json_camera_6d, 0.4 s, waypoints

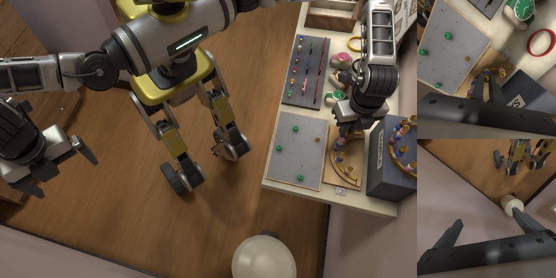R -290 74 606, 9 47 88, 82 -53 20, 110. L 374 -23 806, 9 47 88, 99 -15 -2, 12. Base. Camera 812, -9 -47 -88
{"right": {"position": [-0.290, 0.074, 0.606], "rotation": [-0.565, -0.701, 0.435, 0.820, -0.534, 0.204], "gripper": 0.110}, "left": {"position": [0.374, -0.023, 0.806], "rotation": [-0.122, -0.870, 0.478, 0.989, -0.148, -0.018], "gripper": 0.012}, "base": [0.000, 0.000, 0.000]}

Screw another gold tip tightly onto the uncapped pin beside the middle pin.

{"right": {"position": [-0.290, 0.074, 0.606], "rotation": [-0.565, -0.701, 0.435, 0.820, -0.534, 0.204], "gripper": 0.110}, "left": {"position": [0.374, -0.024, 0.806], "rotation": [-0.173, -0.861, 0.479, 0.981, -0.193, 0.007], "gripper": 0.027}, "base": [0.000, 0.000, 0.000]}
